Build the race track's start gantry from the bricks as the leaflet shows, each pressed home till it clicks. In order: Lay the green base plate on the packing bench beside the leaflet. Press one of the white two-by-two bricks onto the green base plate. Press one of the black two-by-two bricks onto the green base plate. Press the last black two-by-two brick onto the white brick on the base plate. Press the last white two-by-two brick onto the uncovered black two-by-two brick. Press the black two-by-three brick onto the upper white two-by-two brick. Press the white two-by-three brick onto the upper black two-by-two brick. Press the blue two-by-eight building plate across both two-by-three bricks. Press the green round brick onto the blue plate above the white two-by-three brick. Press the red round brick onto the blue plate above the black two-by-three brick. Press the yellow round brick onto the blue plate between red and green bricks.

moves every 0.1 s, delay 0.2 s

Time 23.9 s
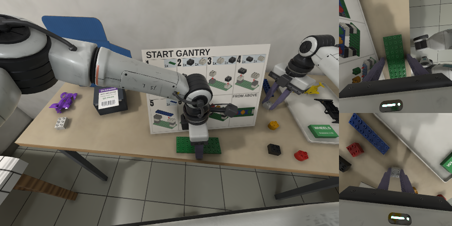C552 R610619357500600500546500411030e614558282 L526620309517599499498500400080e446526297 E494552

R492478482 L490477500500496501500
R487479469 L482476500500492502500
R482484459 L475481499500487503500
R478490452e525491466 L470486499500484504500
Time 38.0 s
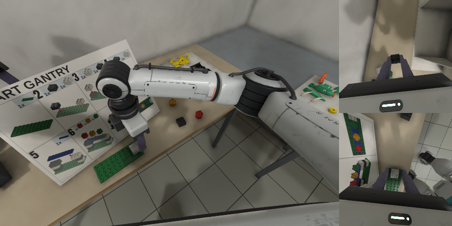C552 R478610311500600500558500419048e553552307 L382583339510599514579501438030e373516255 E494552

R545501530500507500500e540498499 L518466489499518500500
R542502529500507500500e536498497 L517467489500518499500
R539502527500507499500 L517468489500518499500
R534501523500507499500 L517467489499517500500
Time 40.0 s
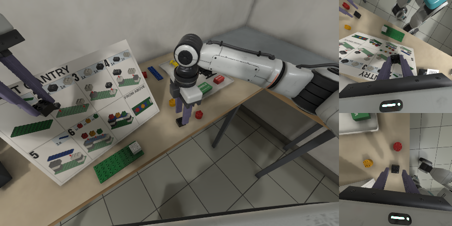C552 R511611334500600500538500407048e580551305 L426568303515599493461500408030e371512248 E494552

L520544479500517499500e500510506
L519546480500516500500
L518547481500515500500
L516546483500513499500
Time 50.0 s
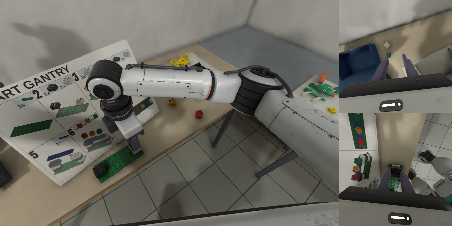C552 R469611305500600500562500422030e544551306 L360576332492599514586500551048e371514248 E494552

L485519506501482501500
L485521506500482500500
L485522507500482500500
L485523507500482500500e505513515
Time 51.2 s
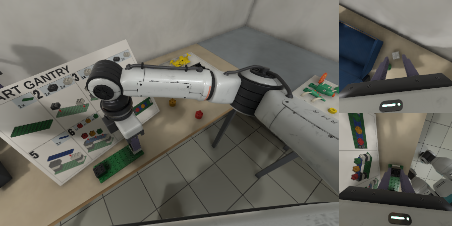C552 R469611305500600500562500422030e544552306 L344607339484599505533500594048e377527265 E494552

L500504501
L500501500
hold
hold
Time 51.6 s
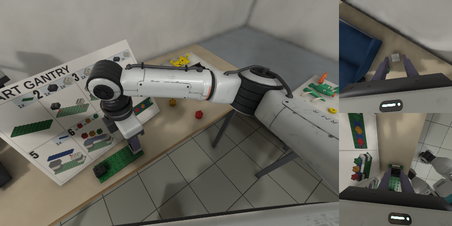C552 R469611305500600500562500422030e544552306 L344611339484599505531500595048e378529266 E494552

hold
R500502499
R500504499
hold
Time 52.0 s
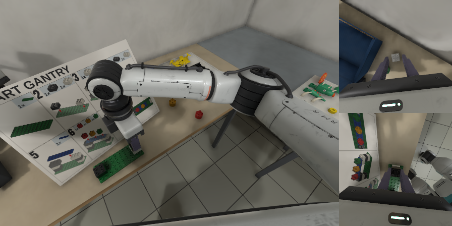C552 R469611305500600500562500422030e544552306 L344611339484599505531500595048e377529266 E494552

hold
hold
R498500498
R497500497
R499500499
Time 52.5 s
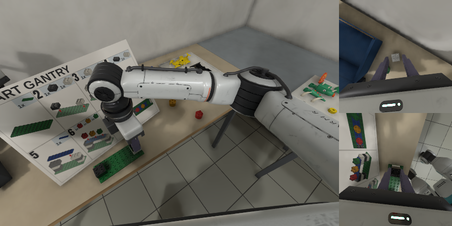C552 R469612304499600500562500422030e544552306 L344611339484599505531500595048e377528266 E494552

R502500502
hold
R501500501
hold
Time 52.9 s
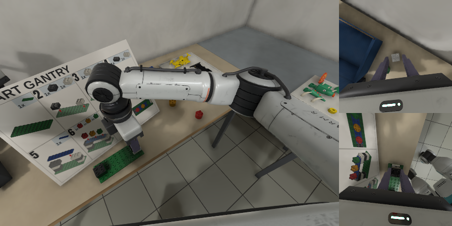C552 R469612305500600500562500422030e544552306 L344611339484599505531500595048e377528266 E494552

hold
R500502500
R500505500
R500507500
R500508500 L500501500
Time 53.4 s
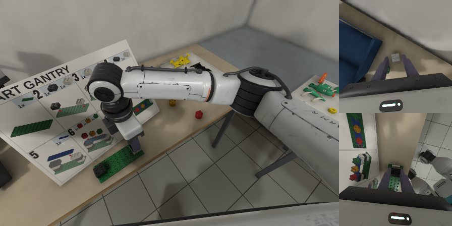C552 R469613305500600500562500422030e544553306 L344611339484599505531500595048e377528266 E494552

R500510500 L500507500
R500510500 L501513500
R500510500 L500516500
R500510500500500500500 L500517501
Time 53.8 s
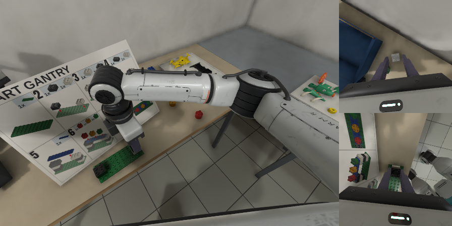C552 R469614305500600500562500421030e544553306 L344613339483599505531500595048e377530266 E494552

R500506500 L500514501
R500502500 L500510501
R500501500 L500505501
hold
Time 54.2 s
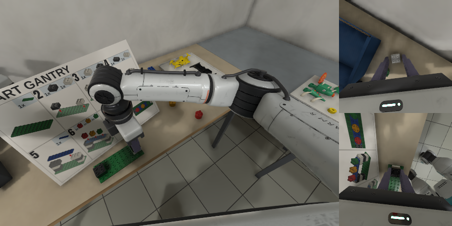C552 R469613305500600500562500421030e544553306 L344619339483598505531500595048e378533267 E494552

hold
L500499500500500499468
hold
L500501500500500500500
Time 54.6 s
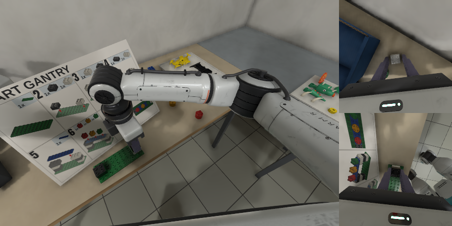C552 R469613305500600500562500421030e544553306 L344619339484599505531500595048e378533267 E494552

L500501500
hold
hold
hold
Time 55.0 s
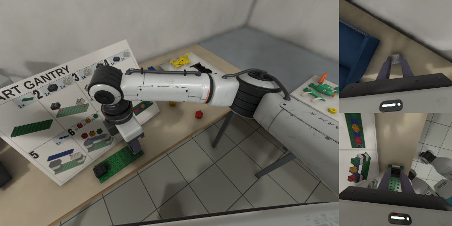C552 R469613305500600500562500421030e544553306 L344620339484599505531500595030e378533267 E494552

hold
R500501500500500500518
hold
hold
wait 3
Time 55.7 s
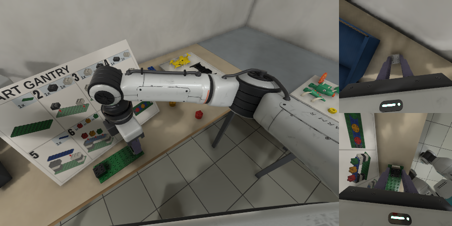C552 R469614305500600500562500422048e544553306 L344619339484599505531500595030e378533267 E494552

R500495500 L500496500
R500488500 L501488500
R506480502 L504477499500502500500
R517474505 L508467498500505500500
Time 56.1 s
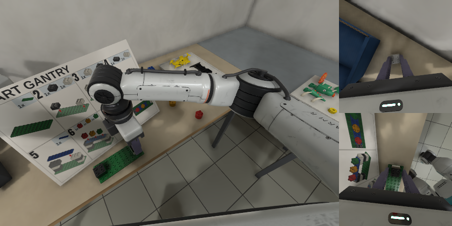C552 R469610305500600500562500422048e544552306 L344616339484599505531500595030e378532266 E494552

R529473508500501500500 L511460497500506500500
R539475512e538480508 L514458497500507499500e495477489
R546477514500501500500e545474507 L520460497500507499500e496478489
R548477514499502500500e548479502 L529464498499507500500
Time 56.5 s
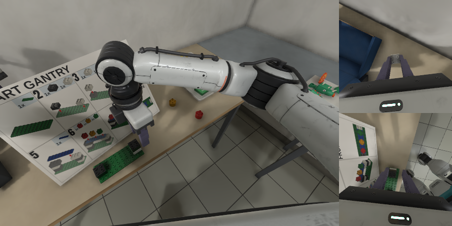C552 R481600308500600501561501421048e555546309 L348601338485599507539500592030e375523261 E494552

R547479513499502499500e546477498 L536467498499508500500
R545481513e541478495 L541467499500509500500e499487493
R539483511500501499500e535486494 L543466499500509500500e501490495
R532486509500502499500 L543466499499508499500e505486499
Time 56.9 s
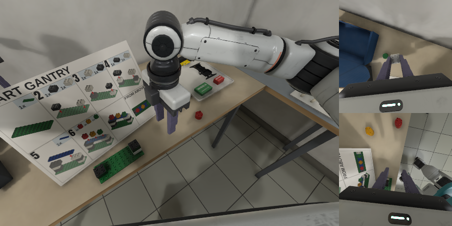C552 R503590315500600501559501419048e575536308 L366584337485598509551500586030e374515256 E494552

R525488508 L543465499499508499500
R517492505499501500500e515492495 L543467499500509500500e504492502
R510496503e509492497 L543467499500509500500e508485504
L542467499499508499500e513478506
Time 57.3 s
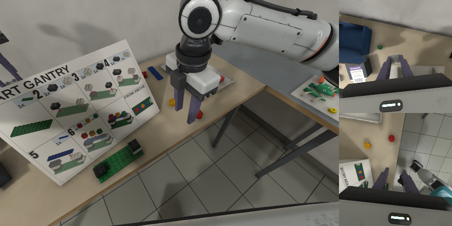C552 R513585318499600500558500418048e585533306 L385569337486598511562500578030e376510256 E494552

R501500500 L543466499499509499500
L543467499500509500500
L544470498500508500500
L545476498500508499500
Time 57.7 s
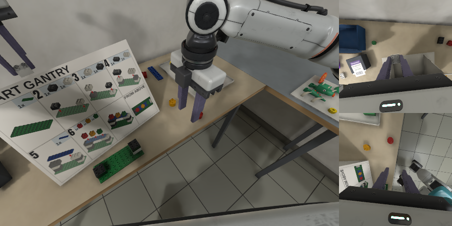C552 R513585318500600500558500418048e586532305 L401555336488599512571500571030e382501259 E494552

L544485496500508499500
L542494493500508500500
L538503490500507500500
L532511488500507499500e504497501
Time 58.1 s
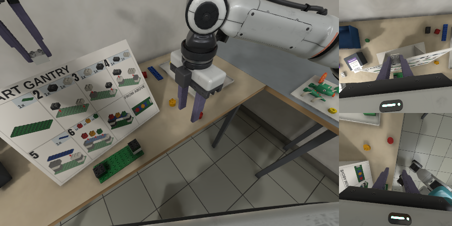C552 R513585318500600500558500418048e586532305 L423548334489598514580500560030e388496263 E494552

L528521485500507499500
L528530481500507500500
L529537479499508500500
L529539478499508499500
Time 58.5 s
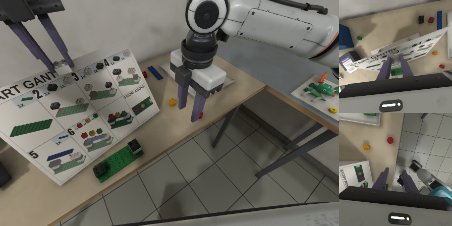C552 R513585318500600500558500418048e586532305 L434556328490598515585500553030e388496264 E494552

L528540479500508499500
L525538481500508499500
L522534483500507499500e505505509
L518529486500505500500
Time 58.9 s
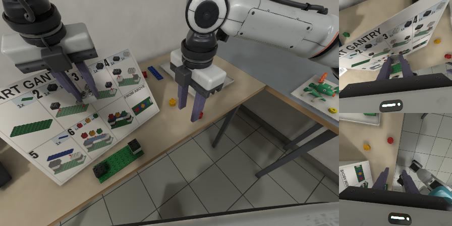C552 R513585318500600500558500418048e586532305 L446574319493598516591500542030e388500267 E494552

L514522489500504500500
L509515493
L505508496500502499500
L502504498
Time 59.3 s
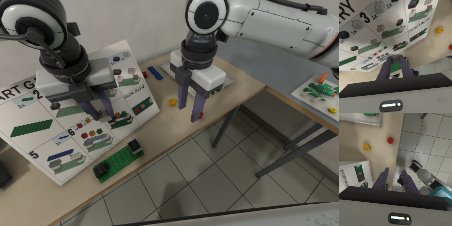C552 R513585318500600500558500418048e586532305 L453584313494599516593500536030e391502271 E494552

L501501500500500500500
hold
hold
B500500501
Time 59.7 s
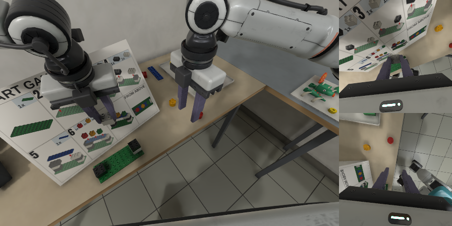C552 R513585318500600500558500418048e586532305 L453585313494599516593500536030e391502271 E494552

B500500505
B500500511
B500500517
B500500523
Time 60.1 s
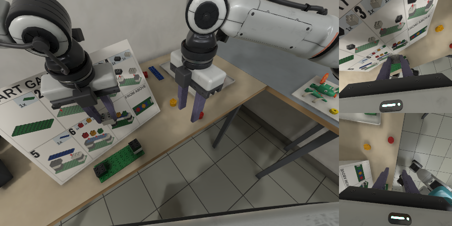C552 R513585318500600500558500418048e587532305 L453585313494599516593500536030e391502272 E494552

R499500500 L499500499 B500500528
B500500533
B500500538
B500500543
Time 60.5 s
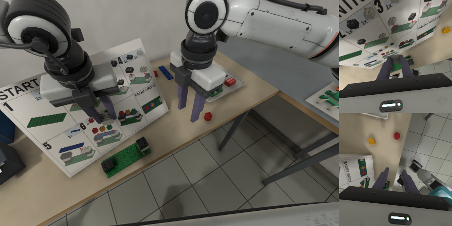C552 R513585318500600500558500418048e587532304 L453585313494599516593500536030e391502273 E494552

B500500548
B500500553
R499500500 L499500500 B500500558
B500500562
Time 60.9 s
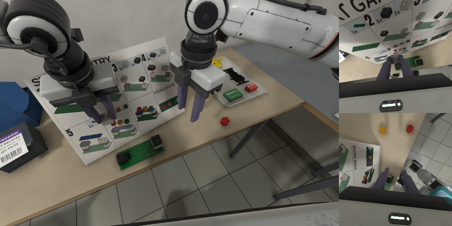C552 R513585318500600500558500418048e588532303 L453585313494599516593500536030e392502273 E494552

B500500565
B500500568
B500500572
B500500575
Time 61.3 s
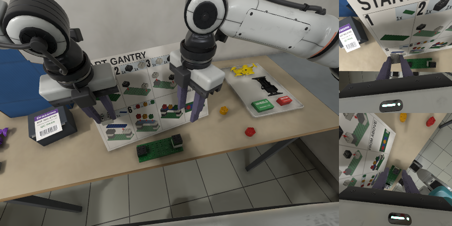C552 R513585318500600500558500418048e588532303 L453585313494599516593500536030e392502274 E494552

B500500578
B500500580
B500500581
B500500582
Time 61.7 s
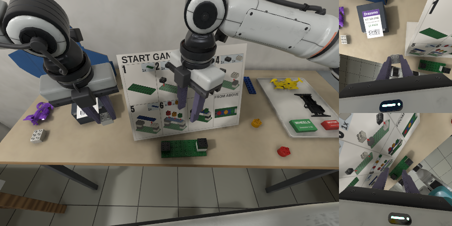C552 R513585318500600500558500418048e586532305 L453585313494599516593500536030e390502271 E494552

B500500584
B500500585
B500500585
B500500585
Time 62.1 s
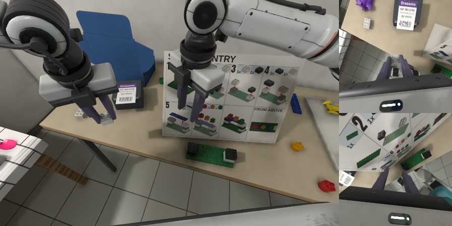C552 R513585318500600500558500418048e586532305 L453585313494599516593500536030e390502271 E494552

B500500584
B500500583
B500500582
B500500581
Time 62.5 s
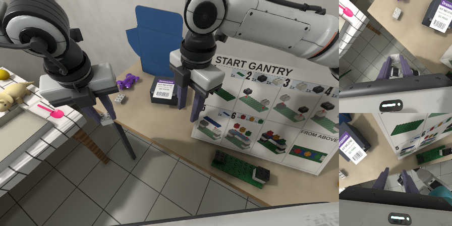C552 R513585318500600500558500418048e586532305 L453585313494599516593500536030e390502271 E494552

B500500578
B500500576
B500500573
B500500570
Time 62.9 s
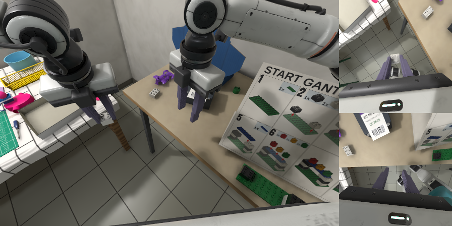C552 R513585318500600500558500418048e588532303 L453585313494599516593500536030e392502274 E494552

B500500567
B500500564
B500500559
B500500555
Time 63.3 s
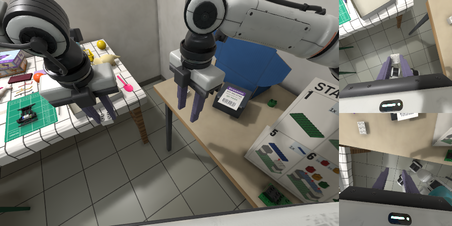C552 R513585318500600500558500418048e586532305 L453585313494599516593500536030e390502271 E494552

B500500550
B500500546
B500500541
B500500536
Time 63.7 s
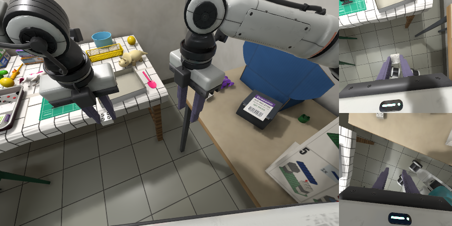C552 R513585318500600500558500418048e586532305 L453585313494599516593500536030e390502271 E494552

R501500500 L501500500 B500500530
B500500525
B500500519
B500500513
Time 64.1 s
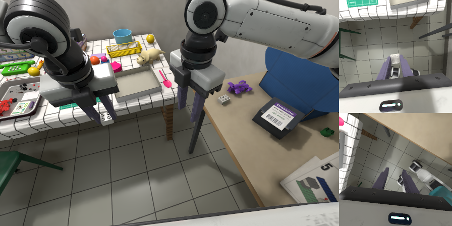C552 R513585318500600500558500418048e587532305 L453585313494599516593500536030e391502272 E494552

L501500501 B500500508
R501500500 B498500503
L500500500 B488500500
B473500500
